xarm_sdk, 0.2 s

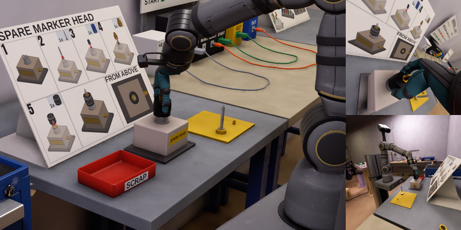R 457 -11 108, -1 0 -100, 78 -63 -1, 43, tips 13 11 104, 20 67 105, 6 67 105. Base. Camera -309 904 536, 59 -73 -36, -77 -64 5
arm.set_servo_cartesian([457.2, -11.3, 107.6, -179.6, 0.0, 50.9])
arm.set_gripper_position(456)
arm.move_thumb(12.6, 11.3, 104.3)
arm.move_index(19.9, 67.1, 105.0)
arm.move_middle(5.7, 67.2, 105.2)
base.move(0.0, 0.0, 0.0)

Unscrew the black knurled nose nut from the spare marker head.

arm.set_servo_cartesian([457.4, -11.4, 108.4, -179.8, -0.2, 19.6])
arm.set_gripper_position(452)
arm.move_thumb(12.5, 11.6, 104.3)
arm.move_index(19.9, 66.9, 105.1)
arm.move_middle(5.7, 67.8, 105.0)
base.move(0.1, 0.0, 0.0)
